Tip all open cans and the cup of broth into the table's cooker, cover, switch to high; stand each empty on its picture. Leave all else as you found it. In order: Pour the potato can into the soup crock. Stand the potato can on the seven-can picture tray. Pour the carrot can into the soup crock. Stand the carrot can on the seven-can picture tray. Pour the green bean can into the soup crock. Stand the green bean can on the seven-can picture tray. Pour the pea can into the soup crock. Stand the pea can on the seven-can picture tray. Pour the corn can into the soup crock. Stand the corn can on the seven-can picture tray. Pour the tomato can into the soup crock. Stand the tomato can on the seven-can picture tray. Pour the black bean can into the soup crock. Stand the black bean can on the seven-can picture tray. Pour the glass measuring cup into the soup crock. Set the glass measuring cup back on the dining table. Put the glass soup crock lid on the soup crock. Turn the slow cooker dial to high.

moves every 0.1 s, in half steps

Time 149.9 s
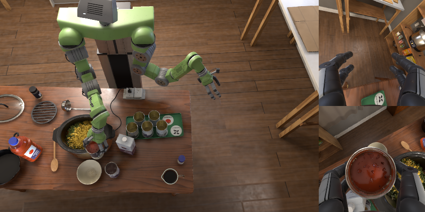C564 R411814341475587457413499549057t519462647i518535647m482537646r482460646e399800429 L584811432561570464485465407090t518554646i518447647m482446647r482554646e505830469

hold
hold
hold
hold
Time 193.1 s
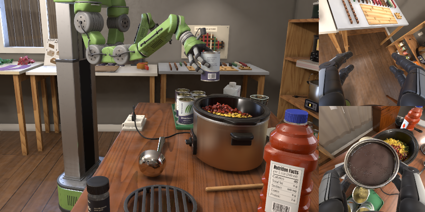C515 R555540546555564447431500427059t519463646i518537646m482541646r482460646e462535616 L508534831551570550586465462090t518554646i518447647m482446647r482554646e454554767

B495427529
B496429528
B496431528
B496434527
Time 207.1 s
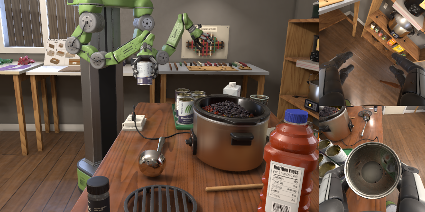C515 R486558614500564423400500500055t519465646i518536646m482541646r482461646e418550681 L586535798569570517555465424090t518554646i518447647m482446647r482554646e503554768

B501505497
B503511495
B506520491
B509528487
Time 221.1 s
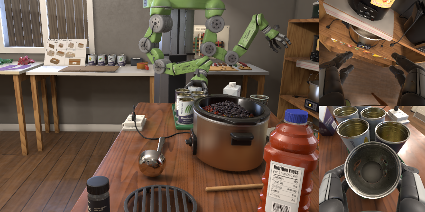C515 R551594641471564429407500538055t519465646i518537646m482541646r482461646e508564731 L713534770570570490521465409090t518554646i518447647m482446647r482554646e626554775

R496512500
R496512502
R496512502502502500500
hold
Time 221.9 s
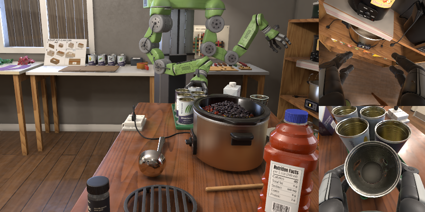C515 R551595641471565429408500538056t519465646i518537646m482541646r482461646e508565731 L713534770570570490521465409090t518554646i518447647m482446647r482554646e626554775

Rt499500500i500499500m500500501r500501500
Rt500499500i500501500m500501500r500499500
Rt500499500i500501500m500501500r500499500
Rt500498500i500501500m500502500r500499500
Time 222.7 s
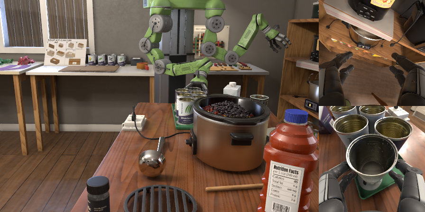C515 R551596641471565430408500538084t519450646i518550647m482553647r482449647e508565731 L713534770570570490521465409090t518554646i518447647m482446647r482554646e626554775

Rm500504500r500495500
Rt499498500m500499500
hold
hold
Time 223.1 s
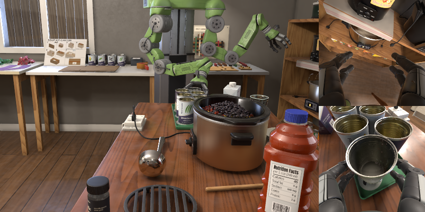C515 R550596641470565430408500538091t518447646i518553647m482554647r482447647e508565731 L713534770570570490521465409090t518554646i518447647m482446647r482554646e626554775

hold
R498490502
R500472506
R504450510
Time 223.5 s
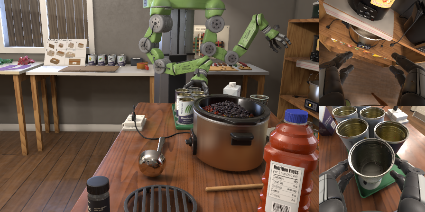C515 R551592642471565430408500538091t518447646i518554647m482554647r482447647e508564731 L713534770570570490521465409090t518554646i518447647m482446647r482554646e626554775

R506428518
R518408522500496500500
R538396524502494500500
R566406519506490498500
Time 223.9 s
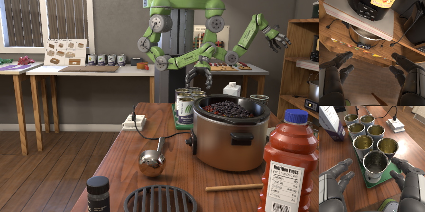C515 R557574646473565429406500535091t518447646i518554647m482554647r482447647e511559730 L713534770570570490521465409090t518554646i518447647m482446647r482554646e626554775

R596428511508484498500
R618454501510480498500
R628472495510478496500 L498498500
R630484491510478496500
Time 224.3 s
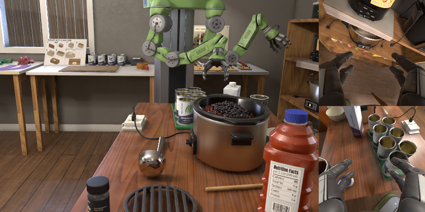C515 R581566646483570431403499522091t518447646i518554647m482554647r482447647e526552722 L713534770570570490521465409090t518554646i518447647m482446647r482554646e626554775

R628490489510476496500
R628492489510476496500
R628494489510476496500
R628494491508476496500
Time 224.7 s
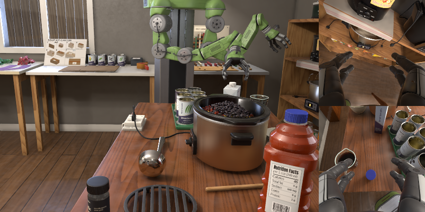C515 R608564643494575435400498507091t518447646i518554647m482554647r482447647e544545715 L713534770570570490521465409090t518554646i518447647m482446647r482554646e625554775

R624492491506478496500
R608488493504484496500
R586486495502488496500
R556490498
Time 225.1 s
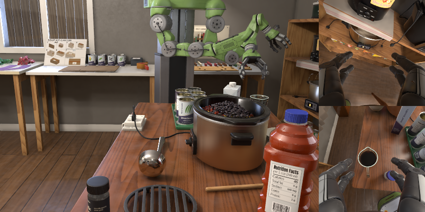C515 R629562641500577436400499498091t518447646i518554647m482554647r482446647e559536710 L713534770570570490521465409090t518554646i518447647m482446647r482554646e625554775

R524496500
hold
hold
hold
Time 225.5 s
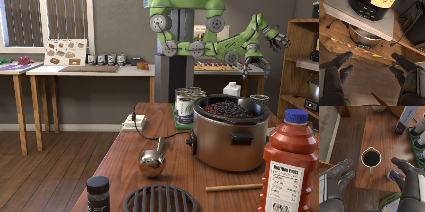C515 R631562641502577436400500497091t518447646i518554647m482554647r482447647e561535710 L713534770570570490521465409090t518554646i518447647m482446647r482554646e625554775

hold
hold
R496498498
hold
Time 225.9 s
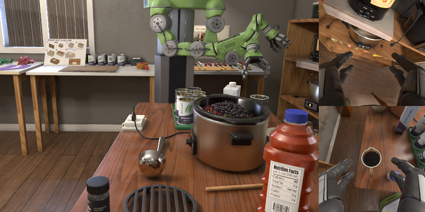C515 R631562641502577436400500497091t518447646i518554647m482554647r482447647e561535710 L713534770570570490521465409090t518554646i518447647m482446647r482554646e625554775

R496498500
hold
hold
hold
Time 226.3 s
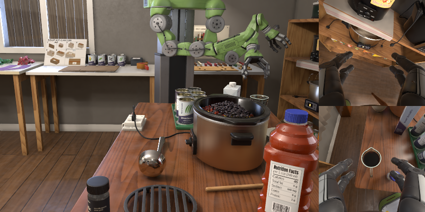C515 R631562641502577436400500497091t518447646i518554647m482554647r482447647e561535710 L713534770570570490521465409090t518554646i518447647m482446647r482554646e625554775

R498508500e502512500 L498508500e502510500
R498524500e502530500 L496524500e502526500
R496542502e502546500 L496542502e502544500
R498550502e500550500 L498550502e500552500
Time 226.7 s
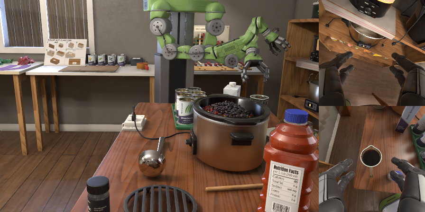C515 R631569641502577436400500497091t518447646i518554647m482554647r482447647e561540710 L713541770570570490521465409090t518554646i518447647m482446647r482554646e625559775

R498554502e500552500 L498552500e498554500
R498548500e500548500 L498548500e500550500
R496538500e502542500 L496538502e504542500
R496520500e502526500 L496520502
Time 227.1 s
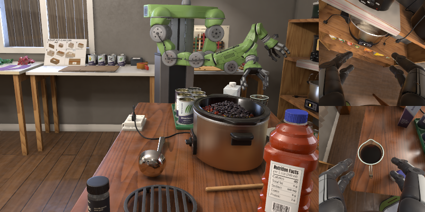C515 R631578641502577436400500497091t518447646i518554647m482554647r482447647e561550710 L713550770570570490521465409090t518554646i518447647m482446647r482554646e625569775

Re502508500
hold
hold
hold
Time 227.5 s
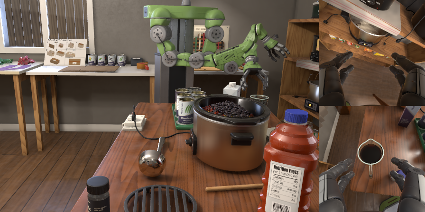C515 R631578641502577436400500497091t518447646i518554647m482554647r482447647e561551710 L713550770570570490521465409090t518554646i518447647m482446647r482554646e625570775

hold
hold
hold
hold
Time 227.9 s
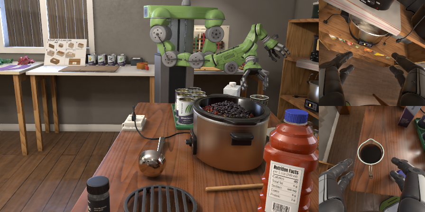C515 R631578641502577436400500497091t518447646i518554647m482554647r482447647e561551710 L713550770570570490521465409090t518554646i518447647m482446647r482554646e625570775

hold
hold
hold
hold
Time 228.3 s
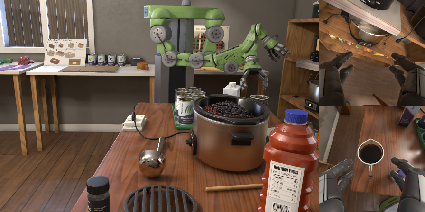C515 R631578641502577436400500497091t518447646i518554647m482554647r482447647e561551710 L713550770570570490521465409090t518554646i518447647m482446647r482554646e625570775

hold
hold
hold
hold
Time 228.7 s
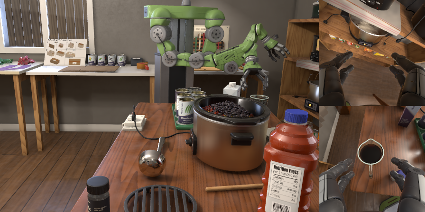C515 R631578641502577436400500497091t518447646i518554647m482554647r482447647e561551710 L713550770570570490521465409090t518554646i518447647m482446647r482554646e625570775

hold
hold
hold
hold
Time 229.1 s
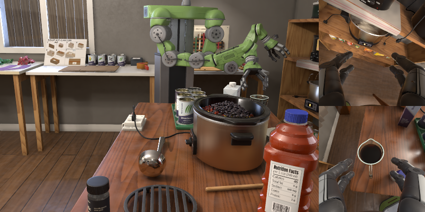C515 R631578641502577436400500497091t518447646i518554647m482554647r482447647e561551710 L713550770570570490521465409090t518554646i518447647m482446647r482554646e625570775

hold
hold
hold
hold
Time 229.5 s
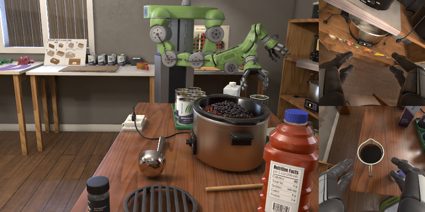C515 R631578641502577436400500497091t518447646i518554647m482554647r482447647e561551710 L713550770570570490521465409090t518554646i518447647m482446647r482554646e625570775

hold
hold
hold
hold
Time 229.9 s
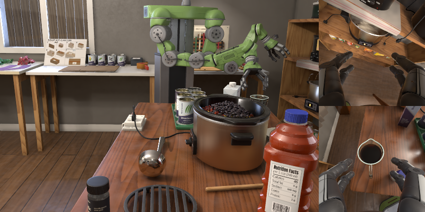C515 R631578641502577436400500497091t518447646i518554647m482554647r482447647e561551710 L713550770570570490521465409090t518554646i518447647m482446647r482554646e625570775

hold
hold
hold
hold
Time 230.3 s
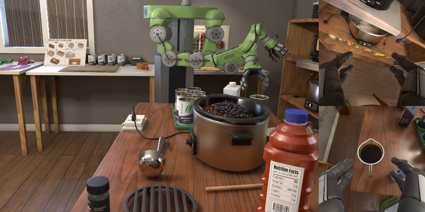C515 R631578641502577436400500497091t518447646i518554647m482554647r482447647e561551710 L713550770570570490521465409090t518554646i518447647m482446647r482554646e625570775

hold
hold
hold
hold
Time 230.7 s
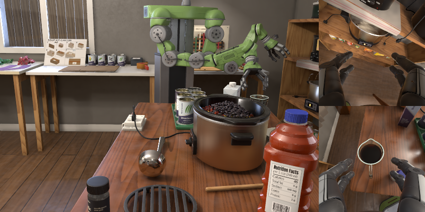C515 R631578641502577436400500497091t518447646i518554647m482554647r482447647e561551710 L713550770570570490521465409090t518554646i518447647m482446647r482554646e625570775

hold
hold
hold
hold
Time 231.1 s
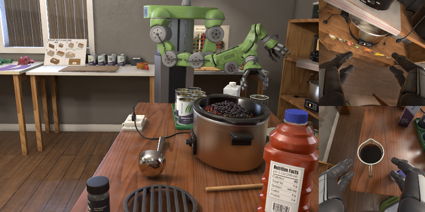C515 R631578641502577436400500497091t518447646i518554647m482554647r482447647e561551710 L713550770570570490521465409090t518554646i518447647m482446647r482554646e625570775

hold
hold
hold
hold
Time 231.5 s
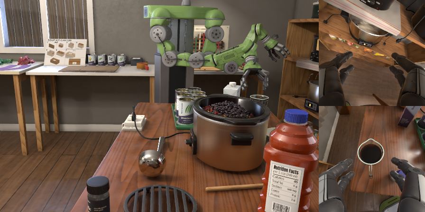C515 R631578641502577436400500497091t518447646i518554647m482554647r482447647e561551710 L713550770570570490521465409090t518554646i518447647m482446647r482554646e625570775

hold
hold
hold
hold
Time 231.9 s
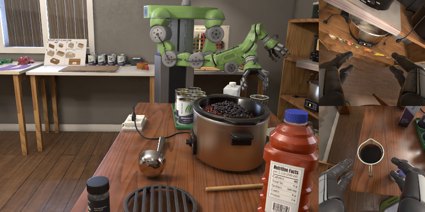C515 R631578641502577436400500497091t518447646i518554647m482554647r482447647e561551710 L713550770570570490521465409090t518554646i518447647m482446647r482554646e625570775

hold
hold
hold
hold
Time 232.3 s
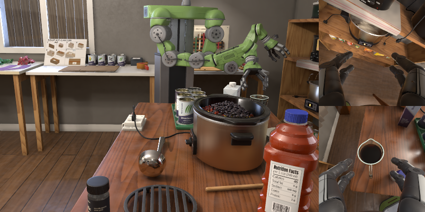C515 R631578641502577436400500497091t518447646i518554647m482554647r482447647e561551710 L713550770570570490521465409090t518554646i518447647m482446647r482554646e625570775

hold
hold
hold
hold
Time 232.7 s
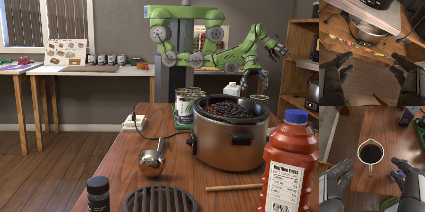C515 R631578641502577436400500497091t518447646i518554647m482554647r482447647e561551710 L713550770570570490521465409090t518554646i518447647m482446647r482554646e625570775

hold
hold
hold
hold
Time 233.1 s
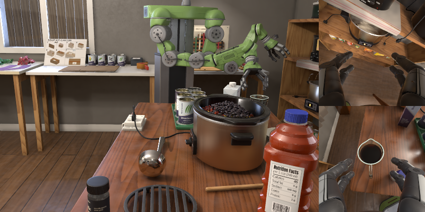C515 R631578641502577436400500497091t518447646i518554647m482554647r482447647e561551710 L713550770570570490521465409090t518554646i518447647m482446647r482554646e625570775

hold
hold
R502516488t500496500i500504500m500503500r500496500
R504536474t500492500i500507500m500507500r500493500
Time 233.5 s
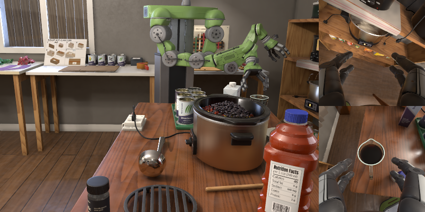C515 R631581639502577436400500497095t518444646i518556647m482555647r482445647e562552709 L713550770570570490521465409090t518554646i518447647m482446647r482554646e625570775

R506554460r500493500
R506560452498498500500
R502556452
R500548460
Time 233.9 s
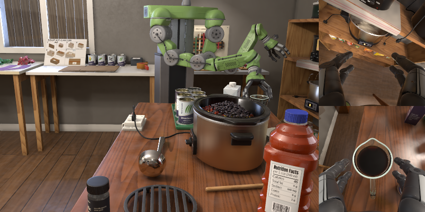C515 R633593630501577436400499497105t518439646i518560647m482560647r482439647e563553705 L713550770570570490521465409090t518554646i518447647m482446647r482554646e625570775

R500534470
R500526478
R498518484 L498498502
R496514488500500498500
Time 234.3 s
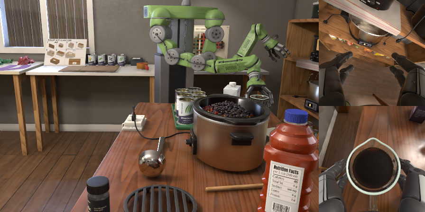C515 R633598625502577436400499496105t518439646i518560647m482560647r482439647e564554702 L713550770570570490521465409090t518554646i518447647m482446647r482554646e625570775

hold
hold
hold
hold
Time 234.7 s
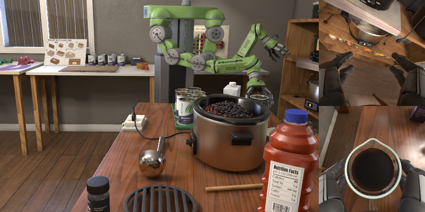C515 R633599625502577436400500497105t518439646i518560647m482560647r482439647e564554702 L713550770570570490521465409090t518554646i518447647m482446647r482554646e626570775

R498498500
hold
Rt500507500i500497500m500498500r500503500
Rt500508500i500496500m500496500r500505500
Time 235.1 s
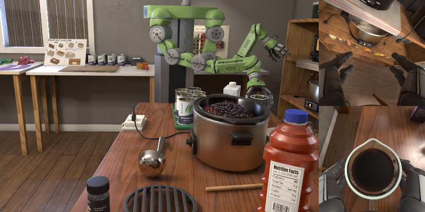C515 R633599624502577436400500496100t518443646i518559647m482560647r482440647e564554702 L713550770570570490521465409090t518554646i518447647m482446647r482554646e626570775

R498498502i500496500r500505500
Rt500502500i500496500m500496500r500505500
Ri500495500m500496500r500505500
Rm500496500r500505500
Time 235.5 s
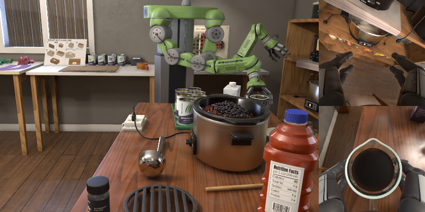C515 R633599625502577436400500496091t518446646i518554647m482555647r482447647e564554702 L713550770570570490521465409090t518554646i518447647m482446647r482554646e625570775

Rt500502500i500495500m500496500r500505500
Rt500503500i500495500m500496500r500505500
Rt500503500i500495500m500496500r500505500
Rt500503500i500495500m500496500r500505500
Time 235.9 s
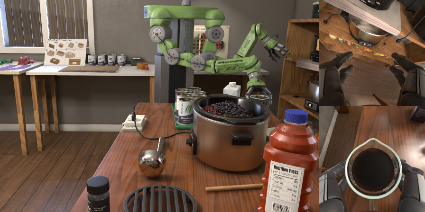C515 R633599625502577436400500496083t518449646i518548647m482550647r482453646e564554702 L713550770570570490521465409090t518554646i518447647m482446647r482554646e626570775

Rt500503500i500495500m500495500r500505500
Rt500503500i500495500m500495500r500505500
Rt500504500i500501500m500495500r500505500
Rt500504500i500501500m500501500r500505500
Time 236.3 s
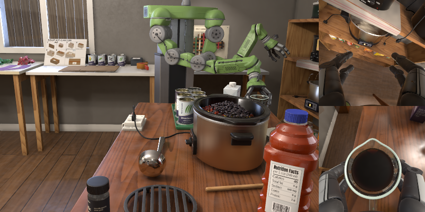C515 R633599624502577436400500497077t518454646i518547647m482547647r482457647e564554702 L713550770570570490521465409090t518554646i518447647m482446647r482554646e626570775

Rt500504500r500501500
Rt500504500r500499500
Rt500505500r500499500
Rt500501500i500498500m500498500r500502500
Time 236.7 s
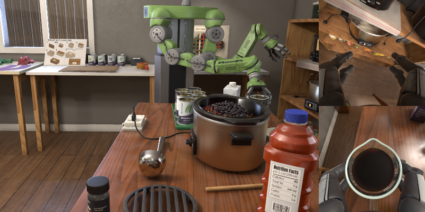C515 R633599625502577436400500496075t518457646i518548647m482549647r482457647e564554702 L713550770570570490521465409090t518554646i518447647m482446647r482554646e626570775

Rt500507500i500487500m500487500r500513499
Rt500514499i500477498m500478498r500522497
R496496500t500518498i500473497m500474497r500525496
R498486500i500475496r500525495
